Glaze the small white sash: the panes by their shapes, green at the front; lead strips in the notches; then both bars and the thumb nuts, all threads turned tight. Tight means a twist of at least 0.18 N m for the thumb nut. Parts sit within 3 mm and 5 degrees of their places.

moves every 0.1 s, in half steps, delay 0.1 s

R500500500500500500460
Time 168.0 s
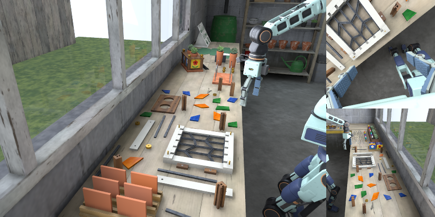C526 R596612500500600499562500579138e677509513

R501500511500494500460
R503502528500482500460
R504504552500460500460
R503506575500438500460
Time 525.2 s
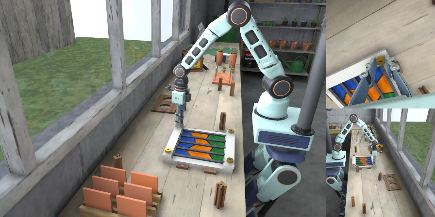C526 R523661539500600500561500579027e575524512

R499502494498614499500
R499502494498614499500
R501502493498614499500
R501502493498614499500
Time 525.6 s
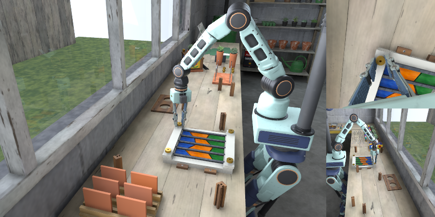C526 R523661539500600500600500505027e573526505

R501502493498614499500
R501504493498614499500
R501504493498614499500
R502504491498614499500
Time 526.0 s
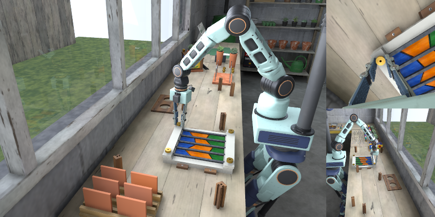C526 R523661539499600500570501428027e571529497

R502504491498614499500e487526453
R502504491497614497500e485530452
R502504491497612497500
R502504491497614497500
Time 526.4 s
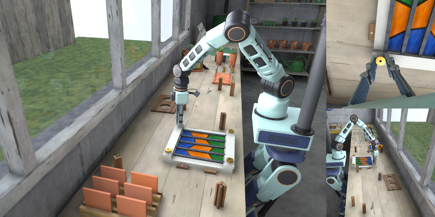C526 R523660539499600501493501400027e569535487

R502506491497606497500
R503506490497590497500
R503506490497554497500
R503504490498520499500
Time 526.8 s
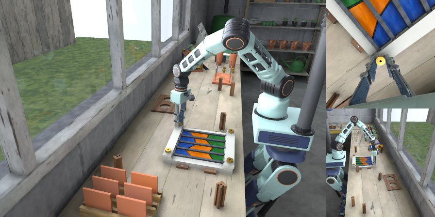C526 R523660540499600501429500429027e567539481

hold
hold
R502504491497476497510
R502504491497448497500
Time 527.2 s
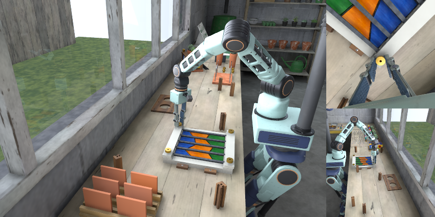C526 R523660540499600502428500431027e567539482

R499502494497418500500
R501500498499398502500
R502500501499388502500
R500500500500386500500
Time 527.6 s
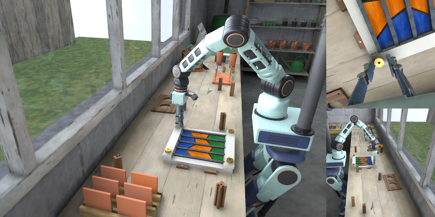C526 R523661538500600500483500401037e569534489

R497500500502384501500e511478534
R500500500500388503500
R502498501499388502500
R500498503500386500500
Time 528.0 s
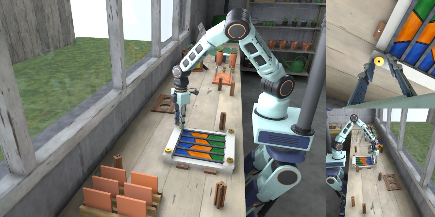C526 R523661538500600500563500423037e571529498

R498498499500386500500
R498500499500386500500
R500500500499386502500
R502500501499388502500
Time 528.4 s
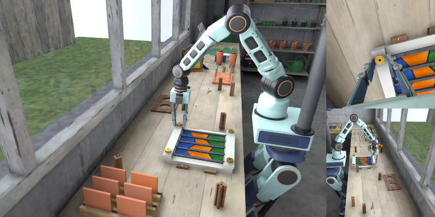C526 R523661538500600500600500498037e574526506

R502498501502388501500
R500500500502386501500
R499500502500386500500
R500500503500386500500
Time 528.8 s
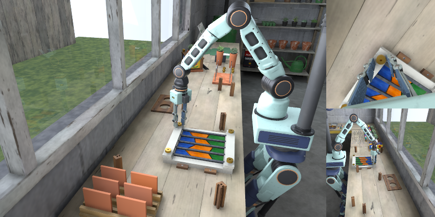C526 R523661538500600500568500574037e576524514

R500498500500388500500
R500500500500388500500
R499500502500388500500
R499500502500386500500e507498526
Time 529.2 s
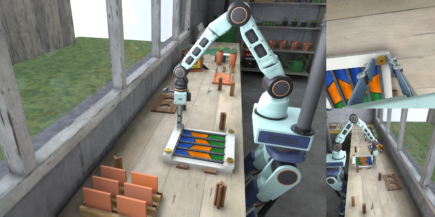C526 R523661538500600500490500599037e578523522

R500500500500386500500
R501500498500386500500
R502500501500386500500
R502500501502388501500
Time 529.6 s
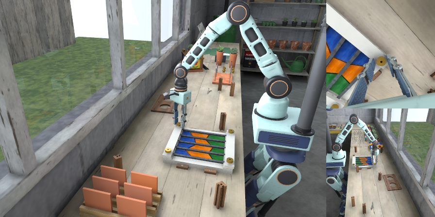C526 R523661538500600500418500557037e579523529

R500500500502388501500
R500500500500386500500
R499500502500388500500
R499500502500388500500
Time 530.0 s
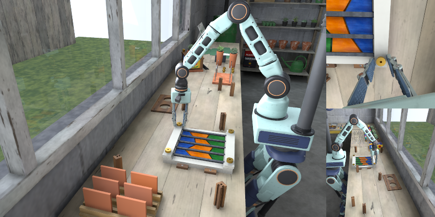C526 R523661538500600500403500476037e581524536

R500500500501386498500
R500500500501388498500
R500500500500396500500
R502500501500412500500
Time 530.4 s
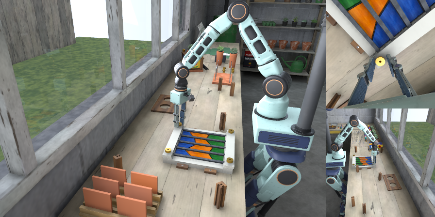C526 R523661538500600500453500412037e583526544

R502500501500446500500
hold
R498500499500498500500
hold
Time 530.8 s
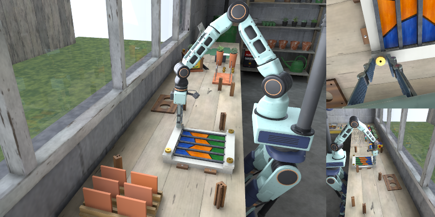C526 R523661538500600500484500401037e583526546

R500500500500504500481
R500500500500524500500
R500500500500550500500
R500500500499580502500
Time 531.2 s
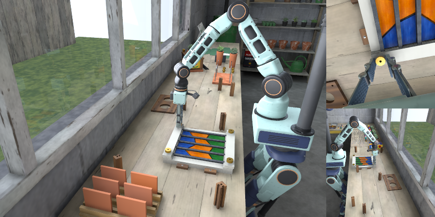C526 R523661538500600500472500404026e583526544

R501500498499604502500
R500500497500614500500e490490456
R500500497498616499492
R500500497499616502500
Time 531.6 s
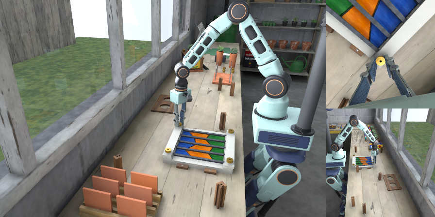C526 R523661539500600500413500450025e581524536

R501500496499616502500
R501500496499614502500
R501500496499614502500
R501502496497614500500
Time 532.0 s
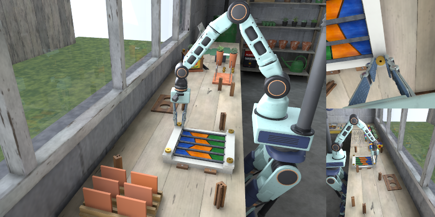C526 R523661539500600500406500534025e580523529

R499502494497616500500
R499502494498616499500
R499502494498616499500e489502460
R499502494498614499500
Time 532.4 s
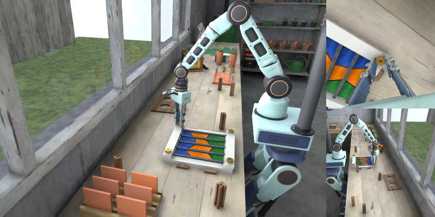C526 R523661539500600500466500594025e578523522

R499502494497616500500
R499502494497616500500
R499502494497614500500
R499502494497616500500
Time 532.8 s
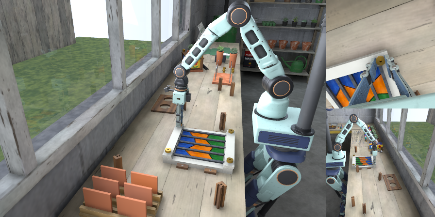C526 R523661539500600501550499587025e576524514

R501502493497616500500
R501502493497616500500
R501504493497614500500e487512459
R501504493497614500500
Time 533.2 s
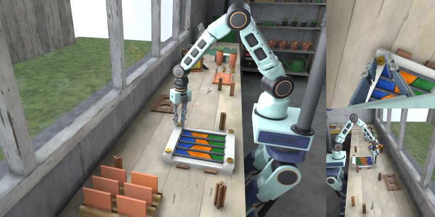C526 R523661539500600501598500518025e574526506

R501504493497616500500
R501504493498618499500
R501504493498616499500
R502504491498606499500
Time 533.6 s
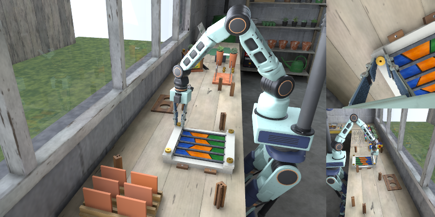C526 R523661539500600501577501437025e571529497

R502504491498590499500
R504504493498558499500
hold
hold
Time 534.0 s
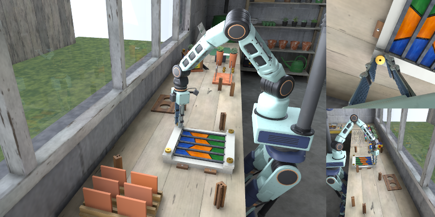C526 R522661539499600501535502406027e570531493

hold
R508504494497522497500
R508504494497548497500
R508504494497574497500
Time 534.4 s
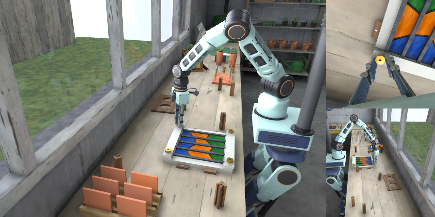C526 R522661539499600501523501403027e570532491

R506504492497594497500
R505504491497596497500e486530460
R505504491497584497500
R503504490498552499500
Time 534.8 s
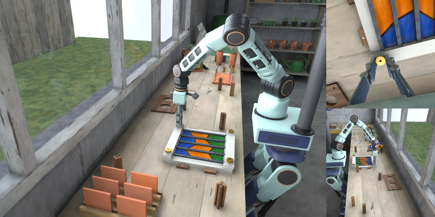C526 R523661540499600501461500408028e568537484

R502504491498520499500
hold
hold
R499504492498498499519
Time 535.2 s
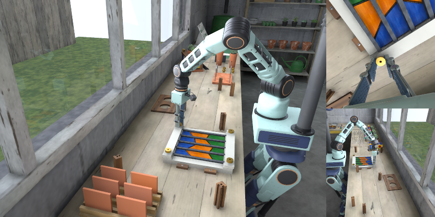C526 R523661539499600501446501416027e568538483

hold
hold
R501504498498500499500
hold
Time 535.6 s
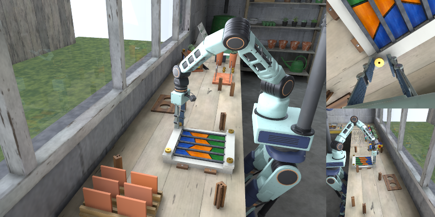C526 R523661538500600501447500415046e567538483

hold
R502500501
R502490501
R502474501
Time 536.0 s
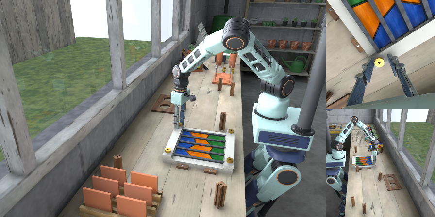C526 R523661538500600500447500416046e568538483

R503452500
R503434500
R510420498
R519418495
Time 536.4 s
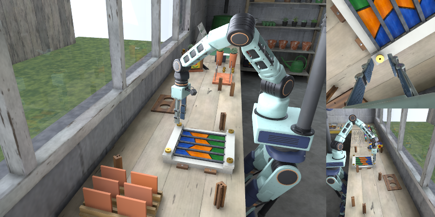C526 R524649538500600500447500415046e575531482

R532420493
R542428490e558470483
R544442490e547486471
R540454489e537496468
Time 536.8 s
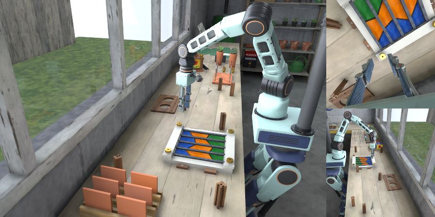C526 R531632537499600500446500416046e588524479

R529470493e522502474
R518482497e509506479
R508492499e500506490
hold
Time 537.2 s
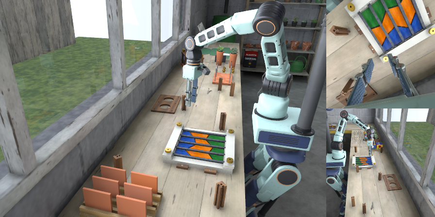C526 R536626535499600500447500415046e592524474

hold
hold
hold
hold
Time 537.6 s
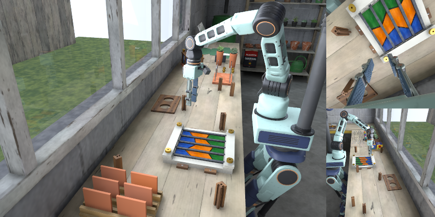C526 R537626535500600500447500415046e592524474

hold
hold
hold
hold
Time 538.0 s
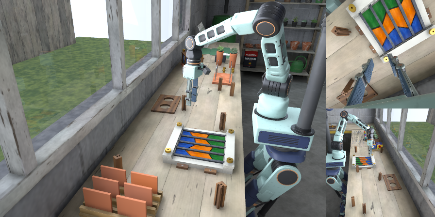C526 R537626535500600500447500415046e592524474

hold
hold
hold
hold
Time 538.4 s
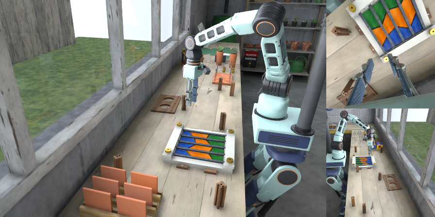C526 R536626535500600500447500415046e592524474

done
